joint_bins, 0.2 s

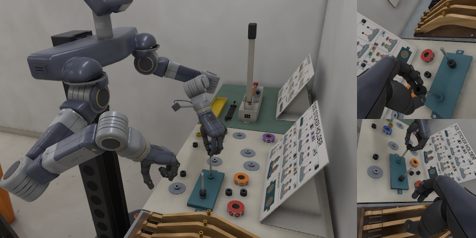R joints 92 67 -65 108 101 -93 -43, 361 -329 208, 1 1 -100, 54 84 1, 44, tips 15 17 124, 24 76 125, 6 76 125, -10 40 66, -21 39 59. L joints 20 67 -81 106 44 -77 43, 437 -49 141, 0 0 -100, -79 62 0, 16, tips 15 -30 124, 24 -61 125, 6 -61 125, -10 -43 56, -22 -42 51. Torso joints 589. Base. Camera 637 -874 697, -32 83 -45, 94 34 -5

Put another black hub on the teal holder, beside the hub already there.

128 128 128 128 128 128 128 117 128 128 128 128 128 128 128 128 128 128 128 128 128 128 128 129 125 125 128 125 130 128 4 128 128 128 128 128 128 128 128 128 128 128 128 128 128 128 128 128 128 128
